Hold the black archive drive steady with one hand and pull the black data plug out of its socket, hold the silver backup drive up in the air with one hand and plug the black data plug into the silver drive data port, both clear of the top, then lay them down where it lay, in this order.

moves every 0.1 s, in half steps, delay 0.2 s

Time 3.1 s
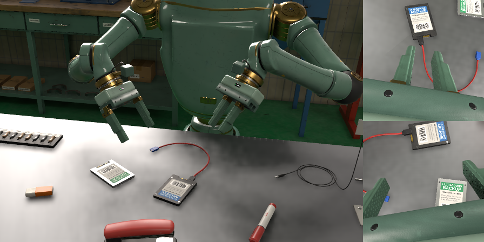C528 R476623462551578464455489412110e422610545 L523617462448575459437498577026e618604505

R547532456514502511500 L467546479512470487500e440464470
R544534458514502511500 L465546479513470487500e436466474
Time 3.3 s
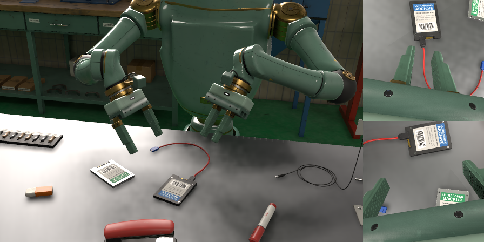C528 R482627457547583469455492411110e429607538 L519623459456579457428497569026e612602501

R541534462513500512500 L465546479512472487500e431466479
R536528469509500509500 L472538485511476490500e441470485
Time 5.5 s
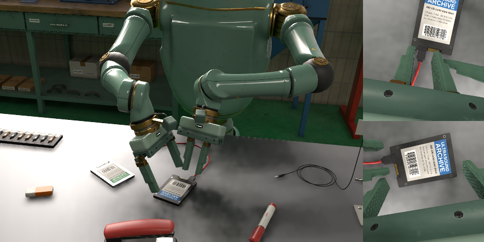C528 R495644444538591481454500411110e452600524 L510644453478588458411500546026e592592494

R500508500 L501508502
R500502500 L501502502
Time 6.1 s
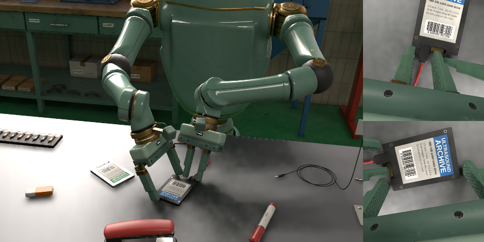C528 R495649444538591480454500411110e453602524 L510648453478588458411500546026e592592495

R501498502500500500460
R500498500500500500490 L500500500
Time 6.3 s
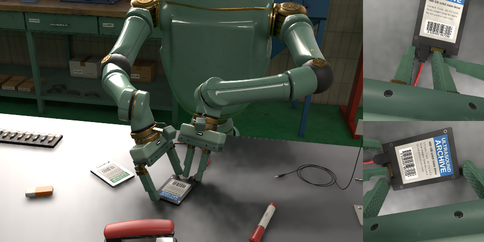C528 R495649444538591480454500411110e453602524 L510648453478588458411500546026e592592495

R500498500500500500490
R501498502500500500490
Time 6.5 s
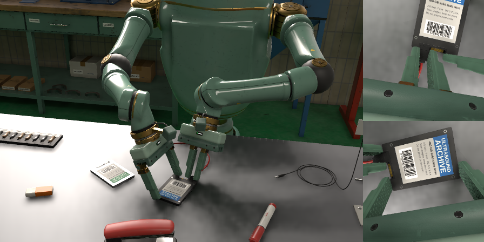C528 R495649444537591480454500411099e453602524 L510648453478588458411500546013e592592495

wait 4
L502498504
L504498507
L506500513
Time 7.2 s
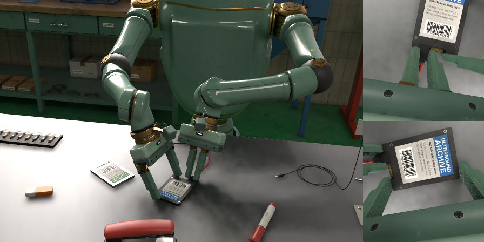C528 R495649444537591480453500412099e453602524 L510648453478588458411500546013e592592495

L506498517
L508496521
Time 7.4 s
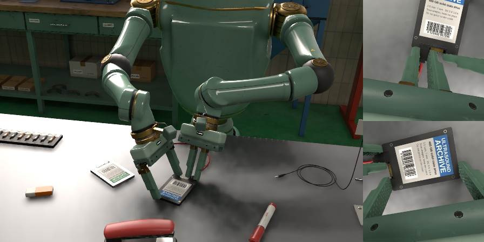C528 R495649445538591481454501411099e453602524 L511648453478588458411500546013e593592495

R493500495 L509490522
L510472520
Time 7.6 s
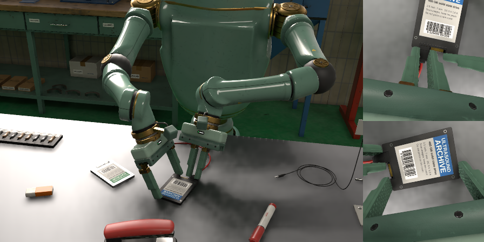C528 R495649445538591482455501411099e453602524 L511648454478587457411500546013e594592495

L506460513
L503466510
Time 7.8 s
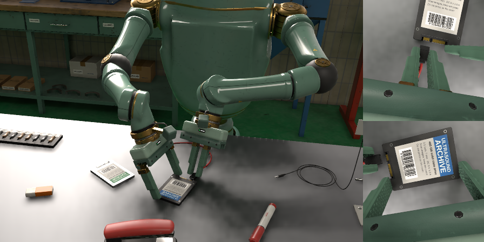C528 R495649444538591481454501411099e453602524 L512647457478588458411500546013e595592495

L503476505
L501486502
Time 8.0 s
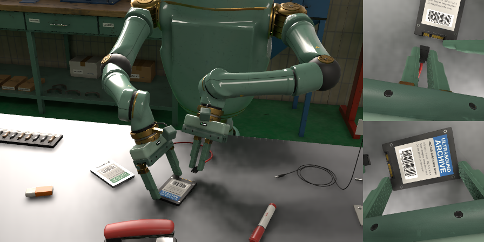C528 R495649444537591480454500411099e453602524 L513643458478588458411500546013e596589494

L501494502
hold
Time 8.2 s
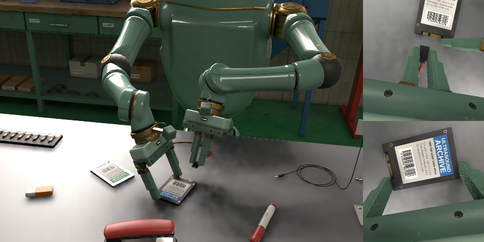C528 R495649444537591480454500411099e453602524 L513640459478588458411500546013e597588494

hold
R500498500500500500511
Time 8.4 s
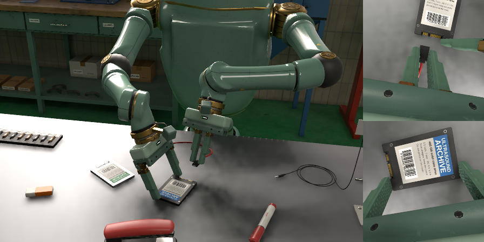C528 R495649444537591480454500411099e453602524 L513639459478588458411500546013e597587494

hold
hold
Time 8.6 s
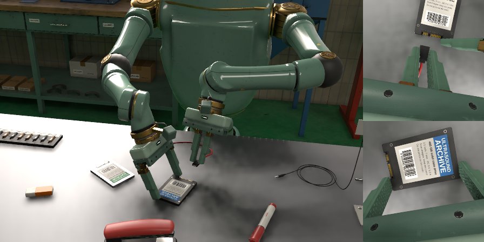C528 R495649444537591480454500411099e453602524 L513639459478588458411500546013e597587494

hold
hold
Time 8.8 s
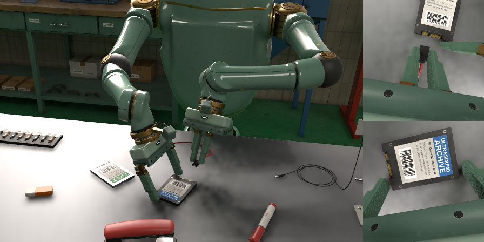C528 R495649444537591480454500411110e453602524 L513639459478588458411500546013e597587494

R501498502
R501494502
R499480503
R496464502501500502500
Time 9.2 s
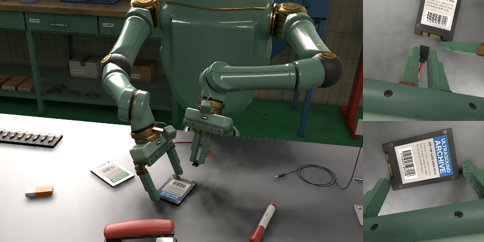C528 R495649444538591480454500411110e453602524 L513639459478588458411500546013e597587494

R487456504503504505500
R472454507507508510500
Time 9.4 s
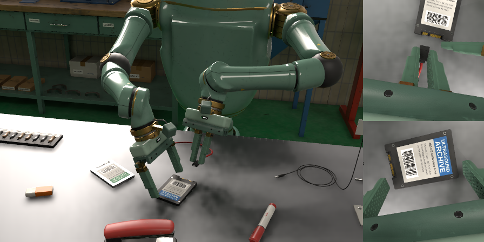C528 R494646444537591480453500411110e453601524 L513639459478588458411500546013e597587494

R452464511513512516500
R434476515515516521500
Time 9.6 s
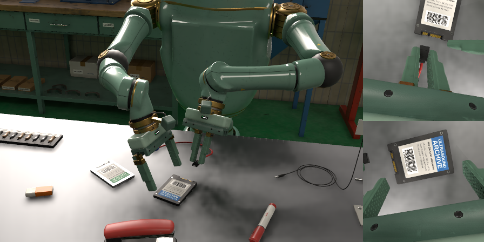C528 R492641445535592481452500413110e451598524 L513639459478588458411500546013e597587494

R428488518516518523500
R428496518517518525500
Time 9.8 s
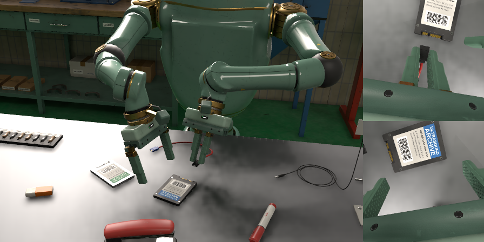C528 R488638446529594483448501414110e449594523 L513639459478588458411500546013e597587494

R428504518517518525500
R431508519518516522500
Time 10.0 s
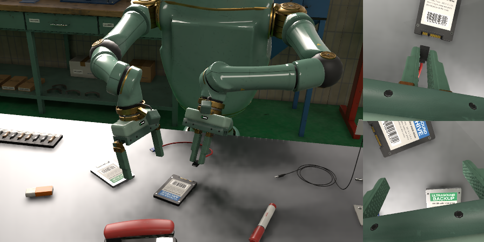C528 R478636448518598489441501419110e446591523 L513639459478588458411500546013e597587494

R447508515513512518500e497474495
R465504511509510513500e500476496
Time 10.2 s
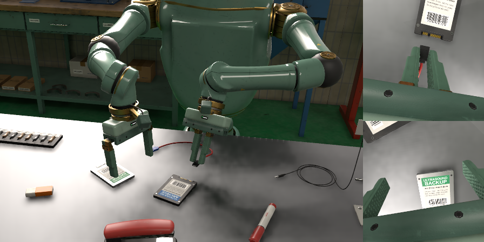C528 R470637450508600494435501424110e446588523 L513639459478588458411500546013e597587494

R480500505
hold
